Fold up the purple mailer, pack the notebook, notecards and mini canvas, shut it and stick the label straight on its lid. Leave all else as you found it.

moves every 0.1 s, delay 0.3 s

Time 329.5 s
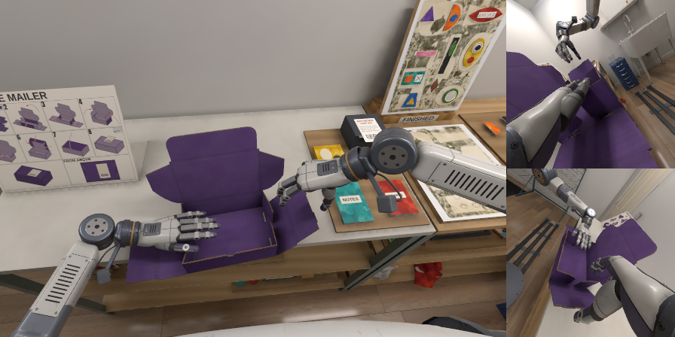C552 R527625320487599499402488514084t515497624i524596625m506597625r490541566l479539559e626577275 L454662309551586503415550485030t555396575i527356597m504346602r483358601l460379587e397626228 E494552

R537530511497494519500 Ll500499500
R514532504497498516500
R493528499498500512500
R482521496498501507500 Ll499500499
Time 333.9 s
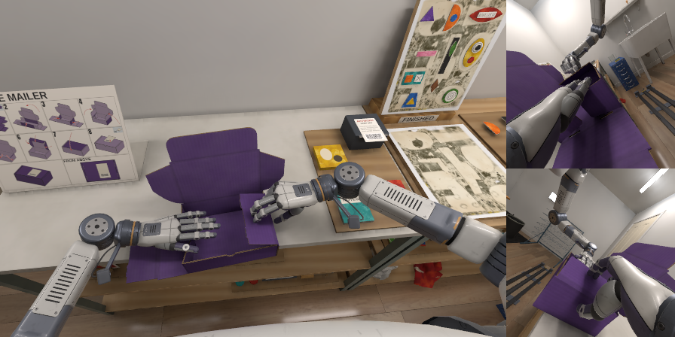C552 R507643320441580489422440486058t515510625i524582625m506584625r490540566l478539559e610604277 L454662309550586503415550484030t557396574i527356597m504346602r483357601l460378586e397626228 E494552

R500506501501500496500i500495500m500495500 L501507496495500499500t502502502
R499506501501500494500i500496500m500494500
R498507501502500487500t500508499i499496499m500495498 Ll499501501
R497508500504500479500r500500498l501500499 Lt503503502
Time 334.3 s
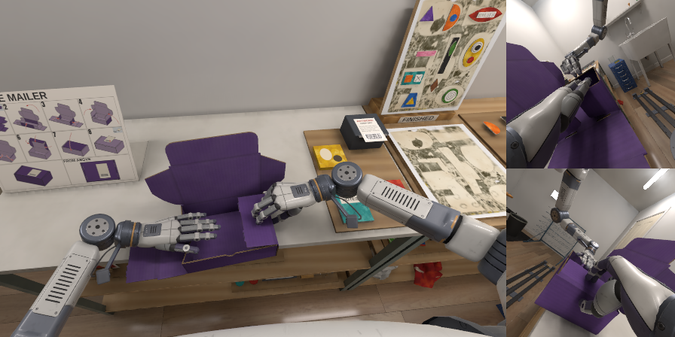C551 R506645320443582489420442485040t515517625i524571625m507574626r490540566l478539559e609604278 L454662308551586498415550482030t556396575i527356597m504346602r483357601l461377585e397626229 E494552

R497509500505500475500l501500498e498477527
R497508500505500474500r500500498
R497508500505500474500t501504500i500496500m500497500 Lt503502502l499501501
R497508501505500475500t500504499r500500499 Lt502502502
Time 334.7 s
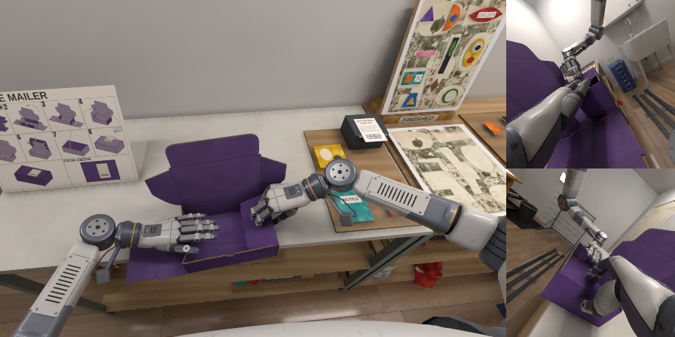C551 R506647320462592492409461483033t515521624i523569625m506571625r490540565l479539559e609600282 L455662307551586497415550482030t554396575i527356597m504346602r483357600l461377585e397626229 E494552

R498508501505500477500m500497500
R499508501505500479500t500504499i500496500m500497500 Lt503502502l499501501
R499507501504500482500t500503500
R499506502503500484500t500503500l500500499
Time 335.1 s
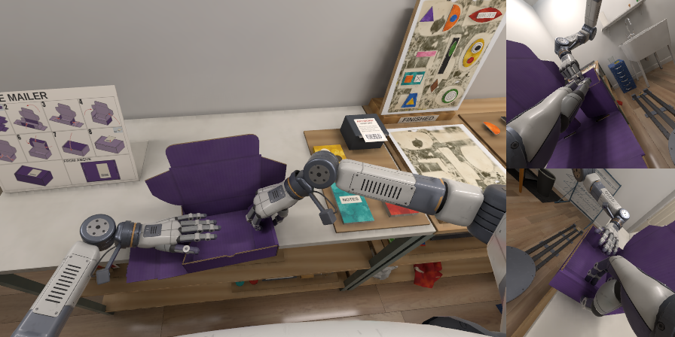C551 R506651320497600499402497481026t515526624i523566625m506568624r490540564l479539557e605593294 L455662307551586497415550482030t555396575i527356597m504346602r483357600l460377585e397626229 E494552

R499504502502500489500t500503500i500497500m500498500r500501499
Ri500497500m500498500 Ll499501502
Rt500504499i500496499r500501498
Rt500505499m500497499r500500497l500501498 Ll499501502
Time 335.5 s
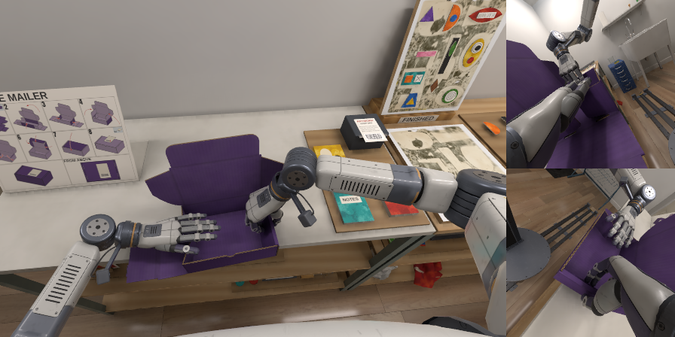C551 R507653320519598503404520482021t515528623i523564625m506565624r490540563l479539557e597592302 L455662307551586497415550482030t556396575i527356597m504346602r483357600l460377585e397626229 E494552

Rt500504499m500498499 Lr499497497l499501501
Rt500502500i499498500r500500497l500501498 Lt502502501
R502502501t501509498i499495499m499496499r499501499 Lr499497496l499501501
Rt501510498i499494499m499495499
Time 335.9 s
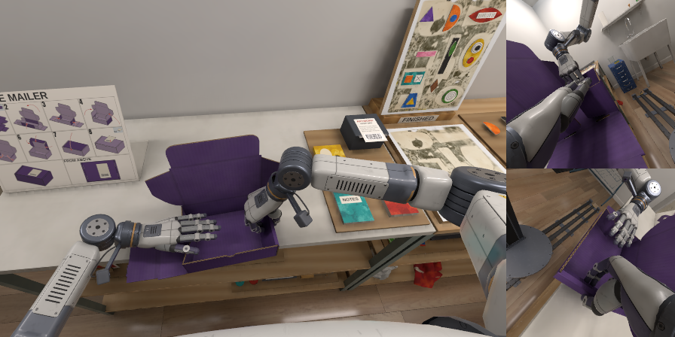C551 R506653320524597504405524482021t516528623i524563625m507565625r490541561l479540555e595592303 L455662307551586498415550482030t556397575i527356597m504346602r483357600l460377585e397626229 E494552

R502502502t501512497i499492498m499493498r500500501 L500507500t502502501r501500500l499500500
Rt501513497i499491498 Lt505502501r500501501
R503502502t501514496m500492497
Rt501515495i499491497 Ll499500500
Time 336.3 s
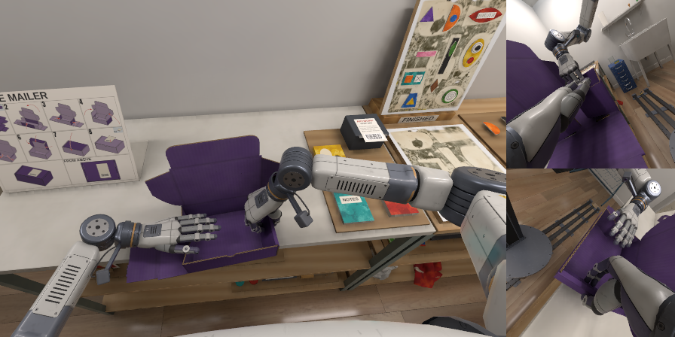C551 R507653320523597504405524482020t516529624i524564625m506565625r490542559l478541554e596592303 L455662307551586498415550482030t554396575i527356597m504346602r482354596l460377586e397626229 E494552

Rt501516495m500492497 Lt502502501
Rt501516495i498490497m500491497
R503502502t501517495i498489497m500490497r500500499 Ll500501500
R504502502t501518494m500490496 Lt502502502
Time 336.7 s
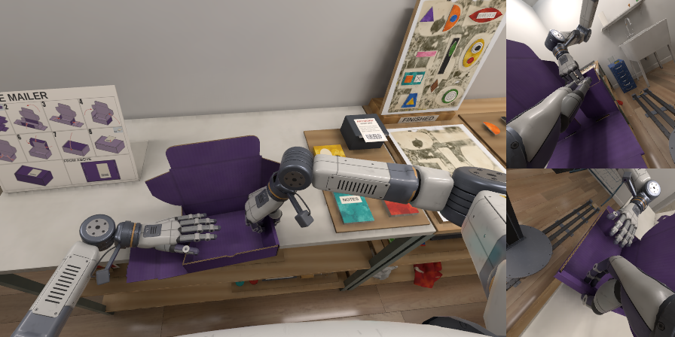C551 R507653320523597504405524482019t516530624i524563625m506564625r490541560l478541554e596592303 L455662307551586498415550482030t557397574i527356597m504346602r482355597l460376584e397626228 E494552

R505502502t501519493i498488496m499489495 Lt503502502l500501500
R506502502 Ll499501499
Rt502520493i498486496m499487495r500501499l500500499 Ll499500498
Rt502521492i499486495 Lt502502502l499499497
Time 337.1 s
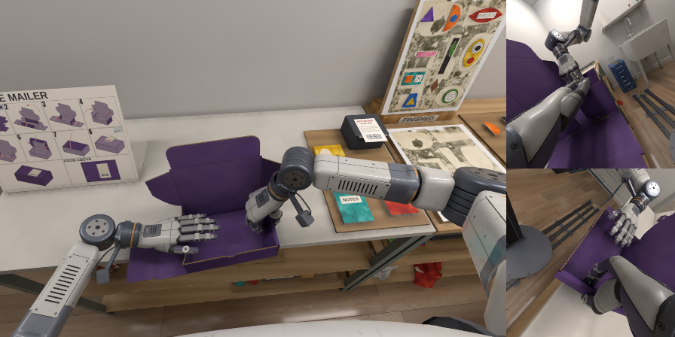C551 R507653320523597504404523482018t516530624i523563625m507565625r490541559l478541554e596592303 L455662307551586498415550482030t555396574i527356597m504346602r482355597l460377586e397626228 E494552

Rt503522492m500487495 Ll499499496
Rt503523491i498485495m500486494 Ll499498495
Rt503525490r499500499 Ll499498495
Lt501502502l499499496
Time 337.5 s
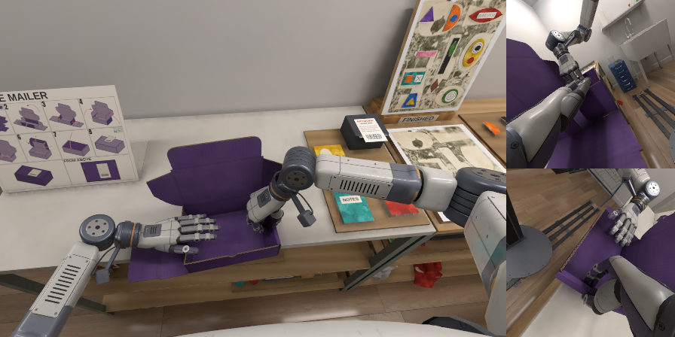C551 R508653320523597504404523482018t515531623i524563625m506564625r490542558l478541553e597591302 L455662307551586498415550482030t555396575i527356597m504346602r482355597l460378586e397626228 E494552

Rt502526489i498485494m499486494l500501499
Ll499500499
Rt503528488i497483494m499485494r500501499 Ll500500501
R499500501t504527488 Lt503502502
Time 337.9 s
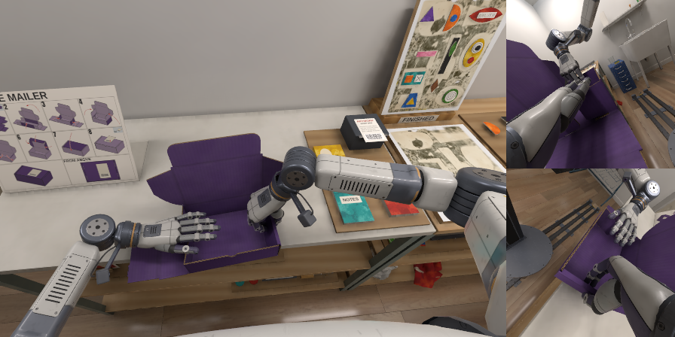C552 R508653320523597504405524482014t516533623i523561625m507562624r490542558l478541553e597591302 L455663307552586496415550481030t554396574i527356597m504346602r482355597l459376580e397626228 E494552

Rt504526488i498485494m499488495r500501499l501500499 Ll500501503
Rt504529487i498484493m499487494
Ri498483493r500500499 Ll500501503
Rt504530486m500487494 Lt501502502
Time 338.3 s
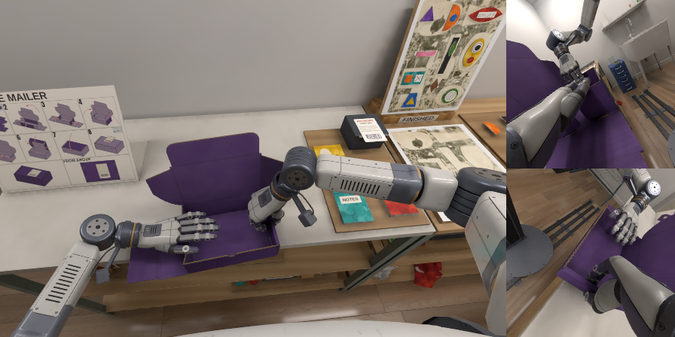C552 R509653320524597504405524482005t515537622i522556624m506557623r490543557l478542552e597591302 L454663307551586496415550481030t555396574i527356597m504346602r482355597l459375580e397626229 E494552

Ll500501503
Ll500501502
Ll500502503
hold
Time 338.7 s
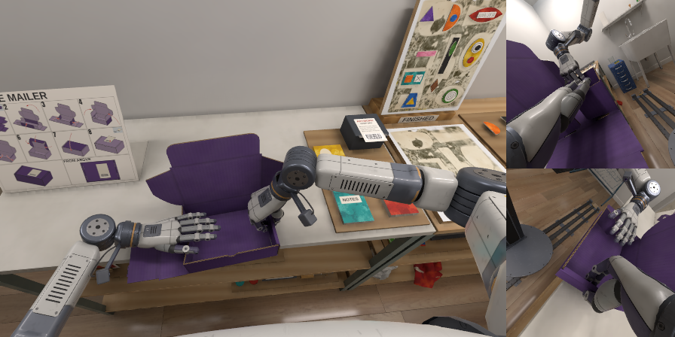C552 R509653321523597504405524482004t516536622i525555624m507556623r490543556l478541551e597591302 L455663307551586497415550482030t554396574i527356597m504346602r482355597l460375582e397626228 E494552

Lt501501501l500502503
Lt500500501l500501501
R500501500499500503500t502525489i495487495m497490495 Lt499500501
R501501501498500507500t501521492i496489496m497492497 Lt499500501
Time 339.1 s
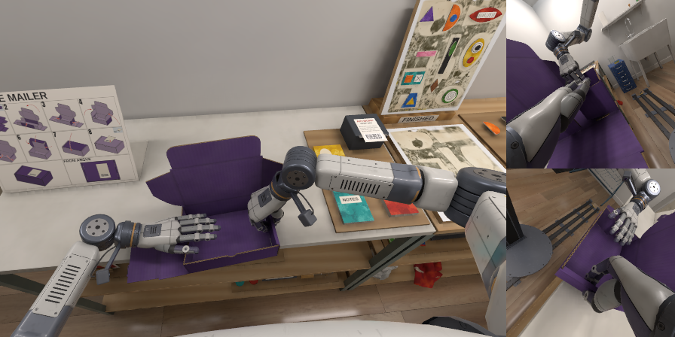C552 R508653321523597504404524482004t516536623i526555624m508556624r490543556l478541551e597591302 L455662307551586497415550482030t554396575i527356597m504346602r482355597l460377585e397626228 E494552

R502501501498500510500t501518493i496491496m498494497 Lt497500502l499501500
R501502502498500511500t502516495i498491497m499495498 Lt496500502
R501504502498500509500t502514496i498492497 Lt497500502
R500506502t502513496m500496498 Ll500501501
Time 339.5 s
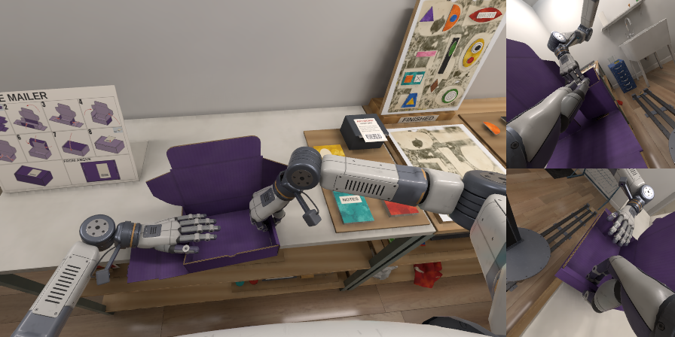C552 R509653320519598503403519482004t516536623i524556625m506556624r490543556l478541551e599591300 L455662307551586497415550482029t552395574i527356597m504346602r482355597l461377586e397626228 E494552

R499508502t502512496i499493497 Ll500502501
R499510501 Lt500501502l500502502
R500512501t501512496i499494498m500498499
R500513502i499496499 Lt501502501l500499500
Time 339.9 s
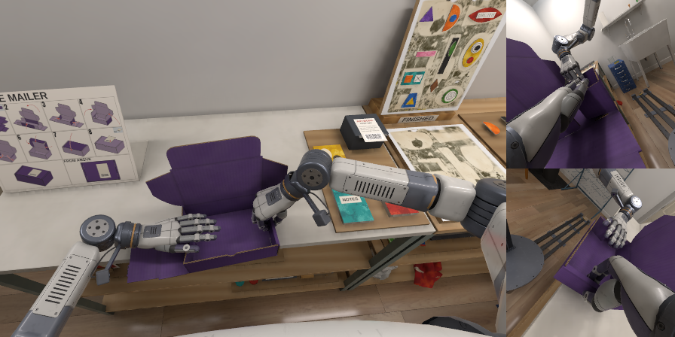C551 R509653321507600501402507481005t515536623i523555625m506556624r490543556l478541551e603592297 L454663307551586497415550482028t550394574i527356597m504346602r482355597l460378585e397626229 E494552

Rm500497499 Lt501502501l500500501
R501511501i499496498
R501511501 Ll499500500
Rm499498499 Lt503501502l499499499
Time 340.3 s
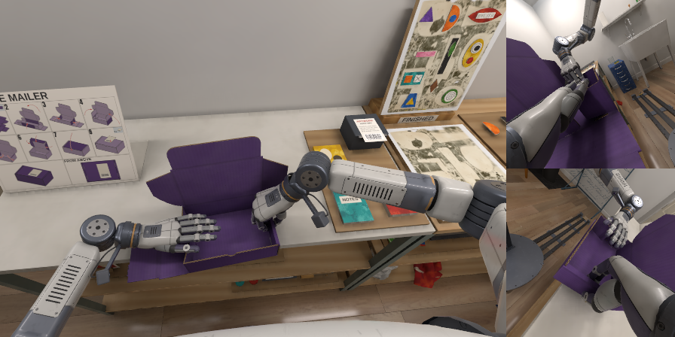C551 R508654321506600502402507481005t516534623i523554624m506554623r490543554l478541551e602593297 L455663307551586497415550482028t550394574i527356597m504346602r482355597l460378586e397626229 E494552

Lt504502501
Lt502501502
hold
R500501502500500500500 Lt500501502
Lt500501501
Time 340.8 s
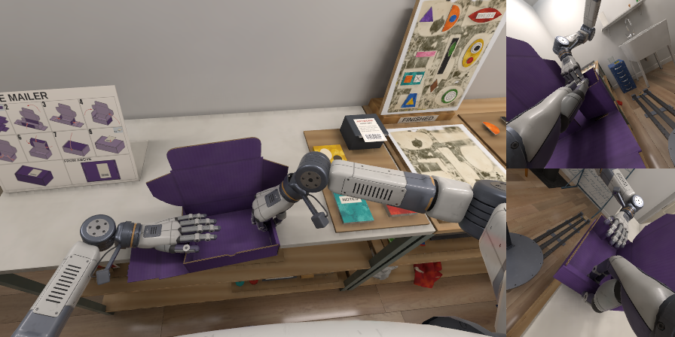C551 R508655321507600503402507481005t516534624i523554624m506554623r490543554l478541551e602593297 L455663307551586497415550482028t550395574i527356597m504346602r482355597l460377585e397626229 E494552

hold
R499502502
R499501501500500500500 Lt501501502
Ll500501501
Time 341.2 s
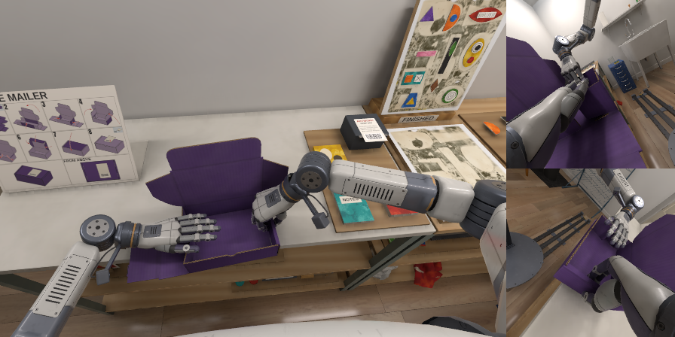C551 R508654321507600503402507481005t516534623i523554624m506555623r490543555l478541551e602593296 L455663307551586497415550482028t550395574i527356597m504346602r482355597l460377585e397626228 E494552

hold
hold
Lt499501502
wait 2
Lt499501502
hold
Rt500507498i499497499m500498499 L500502501
Rt500501500i500499500m500499500 L499495501
R500495501498500500500t500498500i500502500m500502500 L499487502t499501502
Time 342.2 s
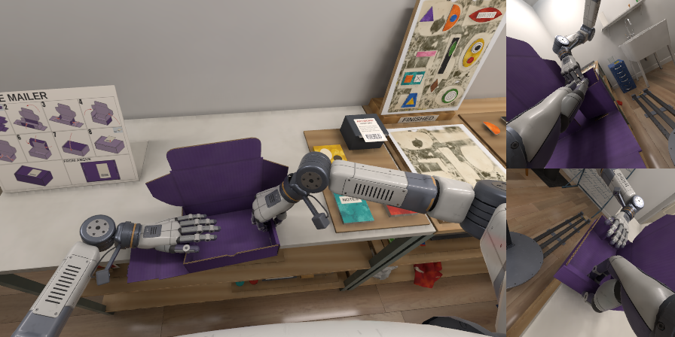C551 R508654321507600504402507481005t516534623i523554624m506555623r490543555l478541551e603593296 L455663307551586497415550482028t550394574i527356597m504346602r482355597l460377585e397626228 E494552

R501482501497501500500t500497500i500504500m500504500 L499481502t502501500
R502467501t500492500i500510500m500510500r500499501l500499501 L490480498t505501499
R502457500t500480500i500521501m500521501r500498504l500499504 L469483491t506500498
R495460498500505500500t500475500i501528501m500524502r500499504l500499503 L451488484
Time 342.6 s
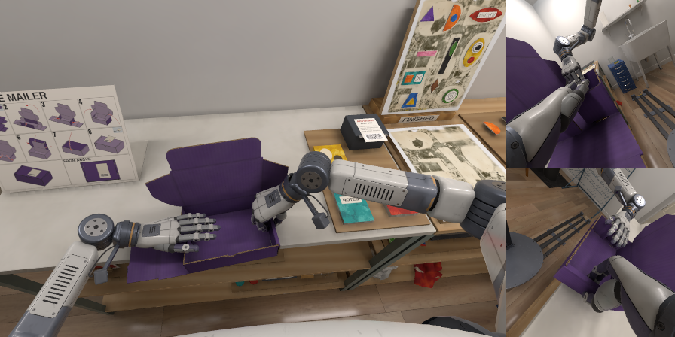C552 R508654320507600503402507481008t516533624i523555624m506555624r490543556l478541551e603592296 L455660306551586496415550481029t549395576i527356597m504346602r482355597l460378585e396626228 E494552

R479478493500518500500i501523500m500522501r500499507l501499506 L443495479499499500500t502500499
R467495490500529501500t499490500i500513500m500513501l501499504 L446502473500497501500
R464506488500531503500r500500503l501499504 L454506466501492503500
R470514490500527503500m501503500r500500502 L465509459501485505500e506485439
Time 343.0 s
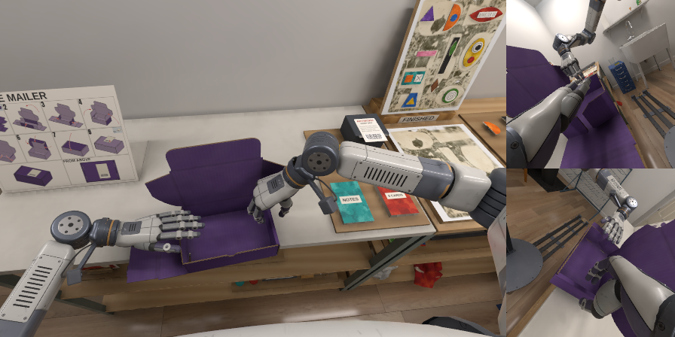C552 R508638320506600501401506484044t516516624i523575625m506575625r490541559l478540554e604587298 L443653303551586496415550481030t555396574i527356597m504346602r482355597l460378586e389621224 E494552

R480526492500519502500r500500502 L477512452502476507500e532491423
R489537495500511501500l500500501 L484516446502470509500e553488413
R497541498r500499501 L489518444502467510500e565480415
R500536499 L496522447502466510500
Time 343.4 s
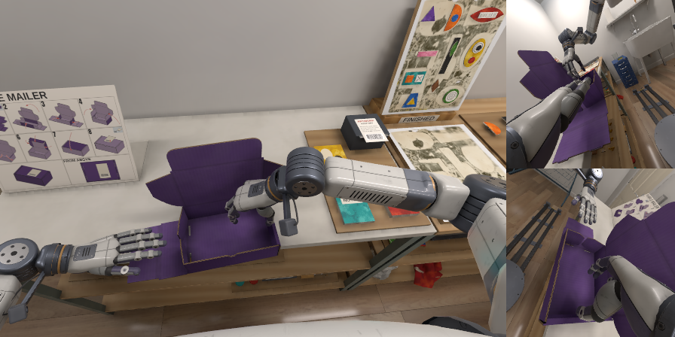C552 R497638316504600499402504519067t515506624i523588625m506587625r490541564l479539559e598595298 L425654292549587501416548474030t555396574i527356597m504346602r482355597l460378586e386613206 E494552

R501521500 L509529455501465507500e583478443
L517529468500470504500e575482465
R500501501 L515521482500480502500e550490484
L508511492500491500500e525496494
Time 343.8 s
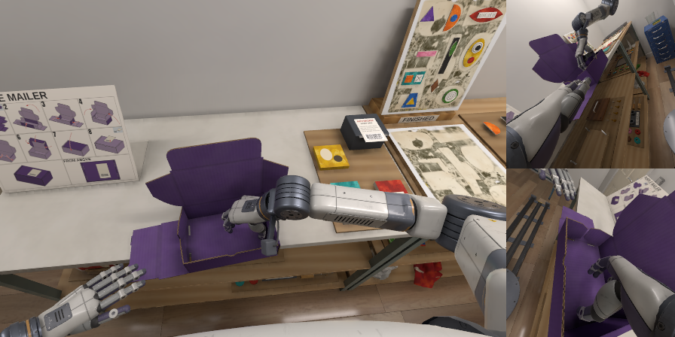C552 R492654315503600498406503533068t515506624i523588625m507589625r490540566l478539560e595603294 L418662269530592525433539437030t555396574i527356597m504346602r482355597l460378586e411606172 E494552

L503505498
hold
L500500501500500500500
hold
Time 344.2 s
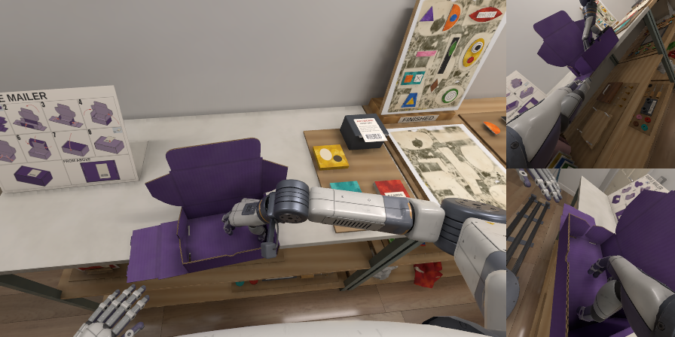C552 R492656315503600499406503533068t515506624i523588625m507589625r490540566l478539560e594604294 L422671261518593533454537420030t555396574i527356597m504346602r482355597l460378586e433602162 E494552

R501500500
hold
R501500500
L501500500
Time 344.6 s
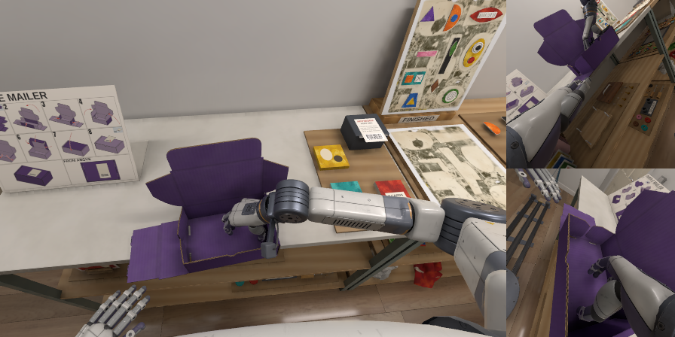C552 R492656315503600499406503533068t515506624i523588625m507589625r490540566l478539560e595603294 L422672260518593533455537419030t555396574i527356597m504346602r482355597l460378586e434602162 E494552

L501500500
hold
hold
R499508500 L499522500
